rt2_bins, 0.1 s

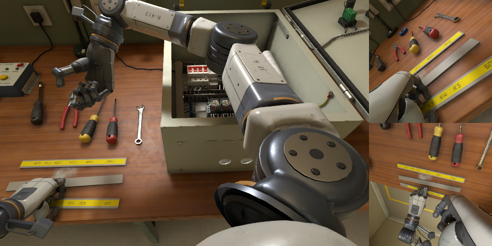R 477 -104 985, -24 97 -1, -1 -1 -100, 28, tips 16 17 107, 16 77 108, 6 44 74, -10 40 66, -21 39 60. L 437 50 737, 0 -1 -100, -68 74 -1, 11, tips 17 -28 107, 18 -64 108, 6 -44 68, -10 -40 61, -21 -40 55. Camera 91 -55 1281, 42 -45 -79, -74 -68 0

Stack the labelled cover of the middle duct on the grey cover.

0 128 128 128 128 128 128 180 128 128 128 128 128 128 128 128 128 128 128 128 128 128 128 128 128 128 128 128 128 255 128 128 128 128 128 128 128 128 128 128 127 127 128 128 127
